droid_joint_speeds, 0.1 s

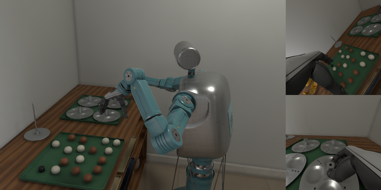R joints 69 33 -39 53 82 -53 11, 722 -259 52, 3 64 -77, 100 -5 0, 17, tips 15 33 123, 21 67 125, 4 64 125. L joints -49 81 113 122 99 -100 24, 358 440 320, 0 0 -100, -100 0 0, 96, tips 15 12 123, 21 -106 124, 4 -106 125. Torso joints 198. Base. Camera -146 1354 841, 35 -86 -38, -92 -38 2

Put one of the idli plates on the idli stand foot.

[0.16, 0.22, -0.01, 0.47, -0.19, -0.24, 0.59, 0.98, 0.011, 0.007, 0.004, 0.000, 0.000, 0.000, 0.000, 0.000, 0.000, 0.00, 0.00, 0.00, 0.00, 0.00, 0.00, 0.00, 0.00, 0.000, 0.000, 0.000, 0.000, 0.000, 0.000, 0.000, 0.000, 0.000, 0.000, 0.000, 0.000, 0.00]
